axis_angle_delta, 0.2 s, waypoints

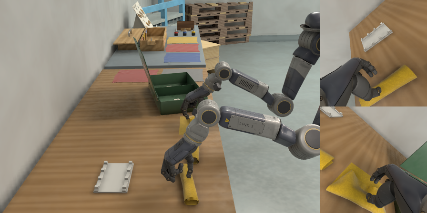R 591 -125 882, 6 0 -100, 100 -2 6, 35, tips 15 22 124, 23 72 125, 6 72 125, -10 40 66, -22 39 60. L 642 355 890, -14 -1 -99, -99 -8 14, 36, tips 15 -21 124, 24 -72 126, 6 -72 125, -10 -40 66, -22 -39 60. Base. Camera 621 1350 1542, 7 -92 -38, -100 -6 -4

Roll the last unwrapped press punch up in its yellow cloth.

right position: 0.0 0.0 -0.5; rotation: -0.41 0.91 -0.03 0.8; gripper: 3.6; thumb: 0.0 -0.1 0.0; index: 0.0 0.0 0.0; middle: 0.0 0.0 0.0; ring: 0.0 0.0 0.0; little: 0.1 0.0 -0.1
left position: 0.1 0.0 0.1; rotation: -0.08 0.01 1.00 0.9; gripper: 3.5; thumb: 0.0 0.0 0.0; index: 0.0 -0.1 0.0; middle: 0.0 -0.1 0.1; ring: 0.0 0.0 0.0; little: 0.0 0.0 -0.1
base: 0.0 0.0 0.0
